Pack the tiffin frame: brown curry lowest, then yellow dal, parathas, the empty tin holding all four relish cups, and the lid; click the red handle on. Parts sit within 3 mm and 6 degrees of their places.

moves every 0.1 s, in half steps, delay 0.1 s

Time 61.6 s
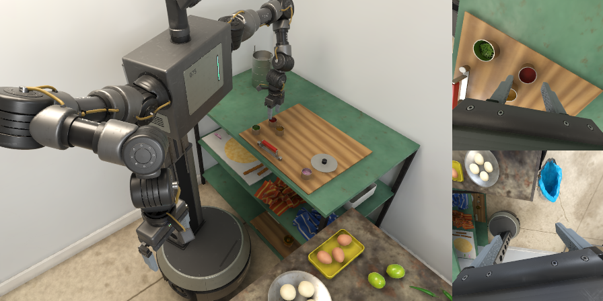C544 R460675353500600500448500415110e403589371 L550768593500600500563500578058e554649633

L501546502e523530478
L502546499e519534479
L500540500e513530484
L500528500
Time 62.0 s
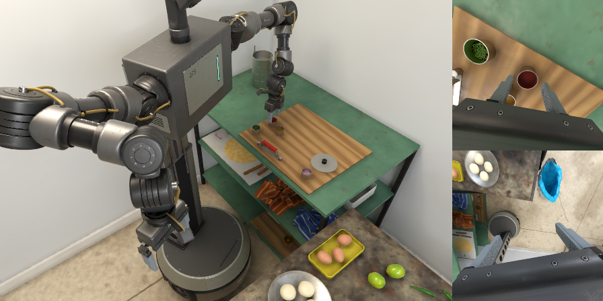C544 R460675353500600500448500415110e402589371 L550776593500600500563500578058e558653629

L498516501
hold
hold
L500500500500500500480
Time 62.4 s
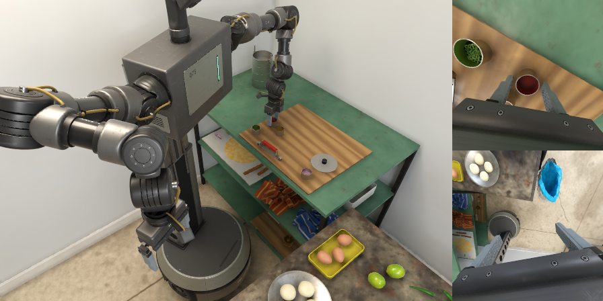C544 R460674353500600500448500415110e403589371 L549780593500600500563500578058e559656627

hold
hold
hold
hold
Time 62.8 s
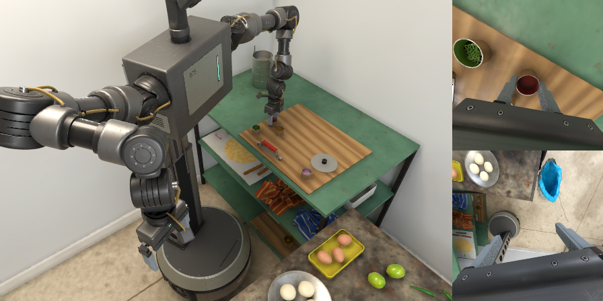C544 R460674353500600500448500415110e403589371 L550780593500600500563500578044e559656627

hold
L500500500500500500493
L500500500500500500504
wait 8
L498478504
L499456511
L497436534500494500500
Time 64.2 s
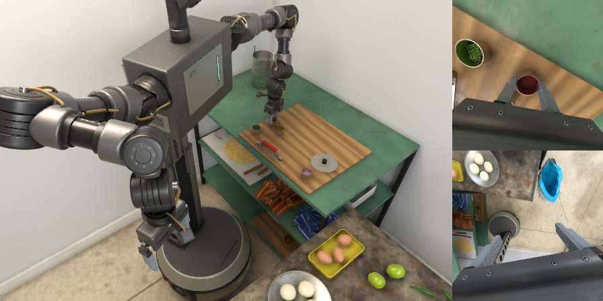C544 R460675353500600500448500415110e402589371 L549777594500600500563500578043e559655628

L498426559500490500500
Re500500500 L496424585500486500500e398426568
L498426599500486500500
L499430606500486500500
